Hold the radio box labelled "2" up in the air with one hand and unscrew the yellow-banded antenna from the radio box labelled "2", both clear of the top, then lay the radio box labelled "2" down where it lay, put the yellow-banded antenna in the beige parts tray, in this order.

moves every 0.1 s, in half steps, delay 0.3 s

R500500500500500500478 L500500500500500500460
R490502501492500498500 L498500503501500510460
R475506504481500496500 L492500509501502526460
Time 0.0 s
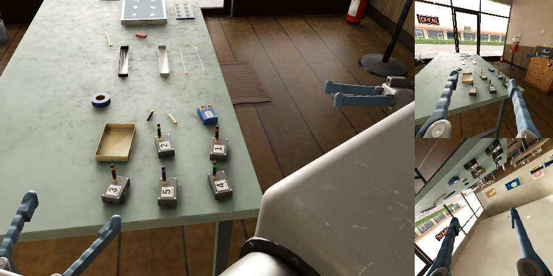C542 R575618422401507514484465408124e670626336 L451615331521507598597512479124e471621191

R459510504469500494500 L489500515503504540500
R451514505464500494500 L488500516505504549460
R450514504460500494500 L490500517506506551460
R450514504460500494500 L492500518506506551460
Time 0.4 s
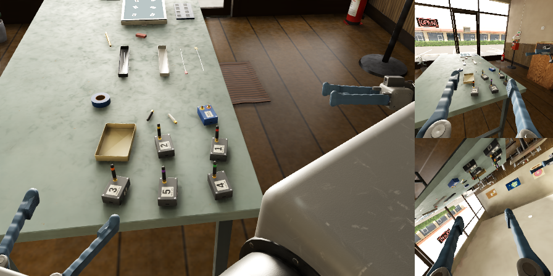C542 R572619422401509514484458411102e671625339 L451615332521509597595523478095e470621193

R449512506461502492500 L491500520504506550467
R449514506461504492500 L491498520504506550500
R450514504462504490500 L491498520504506550500
R450514504461504492500 L492498518504506550500
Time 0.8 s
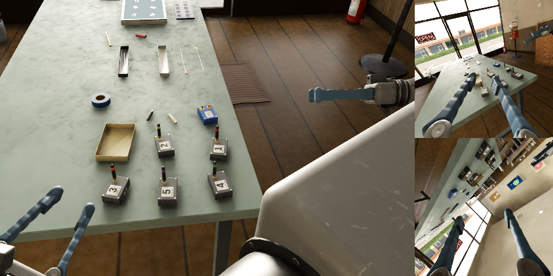C542 R563621423402516510482440422102e673621347 L449615335521512597584549476030e467624196

R450514504462504490500 L494498519504508550500e480512523
R451514505462506490500 L495498520504508550500
R450514507462506490500 L495498520504508550500
R449514506462506490500 L495498520504508550500
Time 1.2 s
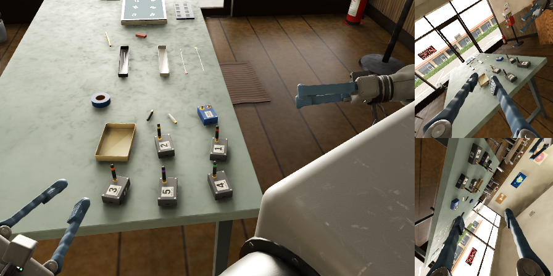C542 R555623424403523508477425438102e674615357 L448615338521516597565571474030e463625199

R449514506464508491500 L495498520503510552500
R450514504464508491500 L495496520501510551500
R450514504464508491500 L495496520502512549500
R451514505462508490500 L498496520502512549500
